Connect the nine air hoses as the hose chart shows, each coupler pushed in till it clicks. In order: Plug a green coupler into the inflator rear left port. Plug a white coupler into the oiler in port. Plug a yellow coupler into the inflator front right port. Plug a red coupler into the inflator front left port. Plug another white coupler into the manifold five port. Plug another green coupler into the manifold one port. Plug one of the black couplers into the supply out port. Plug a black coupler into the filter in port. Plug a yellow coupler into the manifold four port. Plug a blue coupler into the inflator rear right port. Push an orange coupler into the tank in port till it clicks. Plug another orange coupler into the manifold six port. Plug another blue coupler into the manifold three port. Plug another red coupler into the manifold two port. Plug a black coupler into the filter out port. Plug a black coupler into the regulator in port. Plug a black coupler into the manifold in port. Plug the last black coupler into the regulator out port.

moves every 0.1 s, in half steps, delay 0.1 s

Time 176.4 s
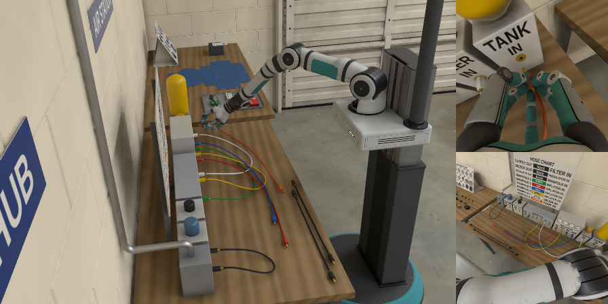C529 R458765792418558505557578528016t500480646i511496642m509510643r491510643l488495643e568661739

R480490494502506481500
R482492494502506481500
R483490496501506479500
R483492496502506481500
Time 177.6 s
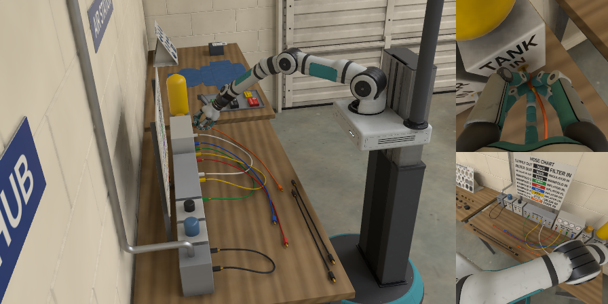C529 R451765791433574511574563524016t500480646i511496642m509510643r490510643l488496643e563665734

R490500494
R487500495
hold
hold
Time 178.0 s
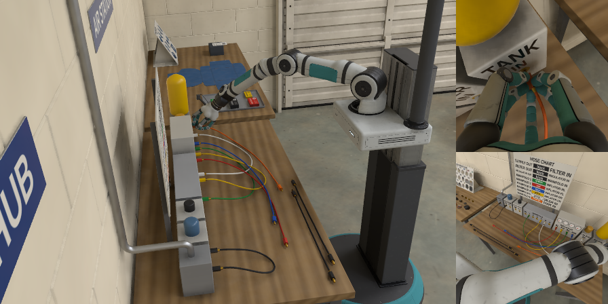C529 R449765791433574511574563524016t500480646i511496642m509510643r490510643l488496643e562666733

hold
R497500495
R492500494
R488500494
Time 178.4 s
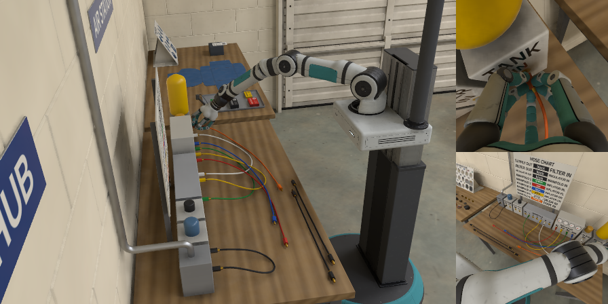C529 R448764791433574511574563524016t500480646i511496642m509510643r491510643l488496643e562667733

R486500493
R486500493
R487498495
hold
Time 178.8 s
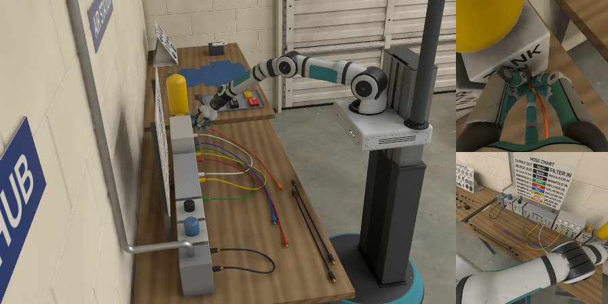C529 R448764791434574511574563524016t500480646i511496642m509511643r491511643l488496642e562668733

R488500494
hold
hold
R497498497r520474473
R502496498500500502500t500520487i479507484m485481483r515482483l521507484
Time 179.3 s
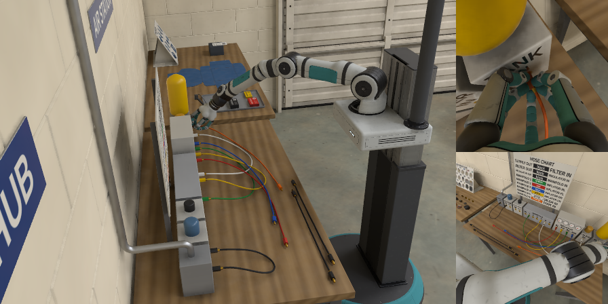C529 R447764791434574511574563524016t500480646i511496642m509511643r491511643l488496643e562669733

R506496499500498508500t500504496i500500498m498498497r503499497l501501498
R508498498500494516500t500492500i515496504m507512503r493512503l485496504
R510500498498492519500t500487503i519495505m509515504r491515504l482495505
R512502499499494521500t500486504i519495505m509516504r491515504l482495504
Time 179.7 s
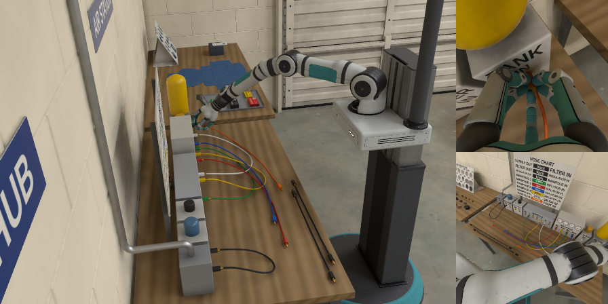C529 R447764791428569509568568526024t500478644i517494644m512515644r488515644l483494644e562667734

R511500502499494521500t500495502i508497502m505507502r496507502l492497502
R511500502500494518500t500497500i502499500m501501500r499501500l498499500
R508500500501496512500t500499500
Rt500501500
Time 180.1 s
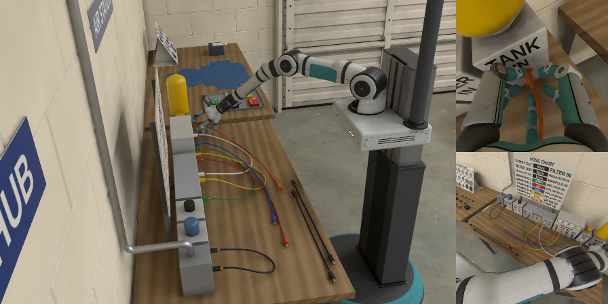C529 R449765791419559505557577528046t500469647i529490647m518525647r482525647l471490647e564668737

Rt500501500
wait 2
Rt500504500i497501500m498497500r502498500l503501500
Rt500507500i494502500m496494500r504495500l507502500
Rt500510500i491503500m494492500r506493500l510503500
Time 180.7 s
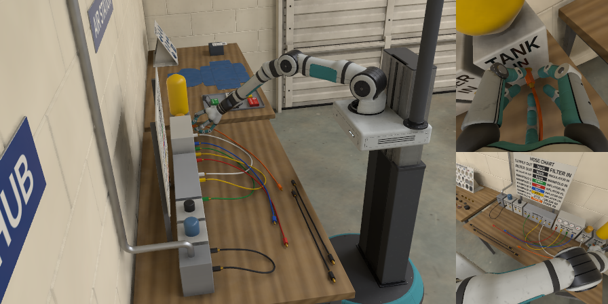C529 R449765791418558505557577528043t500471647i529491646m517524647r482524646l471491647e565668737

Rt500511500i489504500m493491500r507491500l511504500
Rt500511500i488504500m493490500r507490500l511504500
Rt500501500m497495500l506502500
Rt500504497i495502496m497495496r503496496l506502496
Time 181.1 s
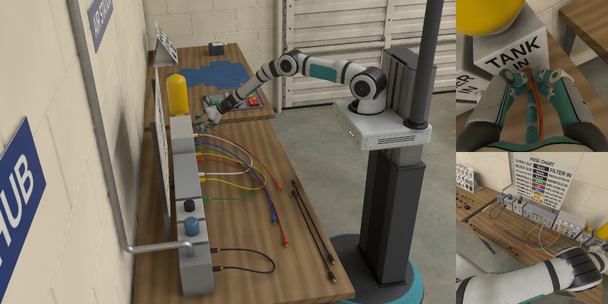C529 R449765791418558505556578528020t500482648i518494647m510515647r489515647l483494647e565668737

Rt500503496
Rt500510497i493502496m495494496r504495497l508503496
Rt500510497i492502497m495493497r504494498l509503497
Ri491503497m494492496r505493497l509503496
